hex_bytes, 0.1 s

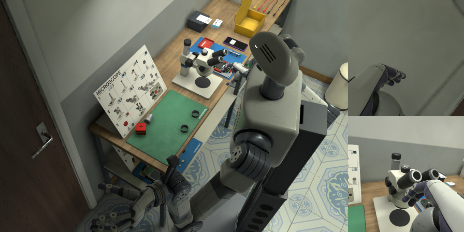R 316 1218 1199, -58 81 9, -29 -31 91, 59, tips 15 9 124, 24 84 125, 6 84 125, -10 41 65, -22 39 60. L -148 761 314, -98 -17 0, -6 35 94, 96, tips 15 12 123, 21 -106 124, 4 -106 125, -13 -107 122, -28 -104 102. Base. Camera 2241, 3 79 61, 100 -4 0

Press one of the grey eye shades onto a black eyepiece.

8897948ED8867707846038008008008008008008008008008017F180E800800800800800800800800800000800800800800800800800800800800800800800800800800800800
